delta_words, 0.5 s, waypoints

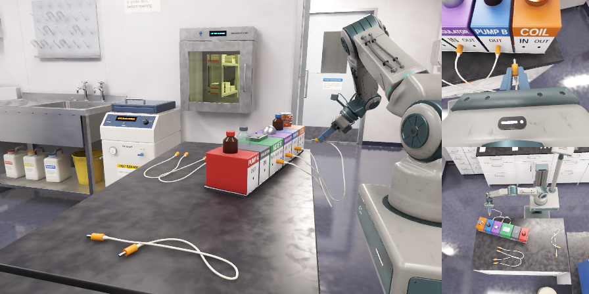R 401 264 1222, -63 73 25, 38 0 93, 12. Base. Camera 1203, 0 24 97, 100 -1 0

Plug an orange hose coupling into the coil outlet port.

R right 13 down 35 away 58 tipaway 1 cw 7 tipleft 1 close 11 B500500500
